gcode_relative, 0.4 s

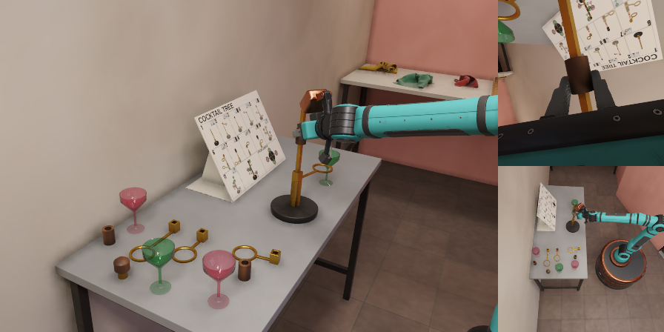R 697 0 269, 87 -24 -43, 26 97 0, 31. Camera -118 902 707, 69 -59 -42, -64 -77 4

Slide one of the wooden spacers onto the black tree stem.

G91 G1 X0.1 Y0.2 Z-68.5 A0.0 B0.0 C0.0 S29.2
